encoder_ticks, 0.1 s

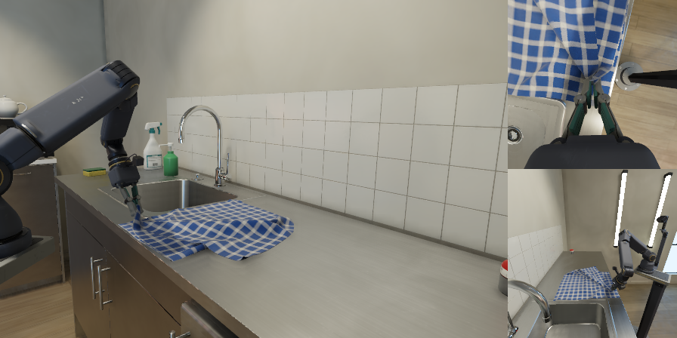R joints -50 53 56 101 -63 83 162, 217 379 958, 41 -24 -88, -51 -86 0, 3. Camera 641 -544 1247, -9 98 -17, 100 9 2
1481,2651,2682,3202,1334,2989,3893,3

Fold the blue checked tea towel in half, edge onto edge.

1480,2655,2681,3209,1328,2979,3898,5
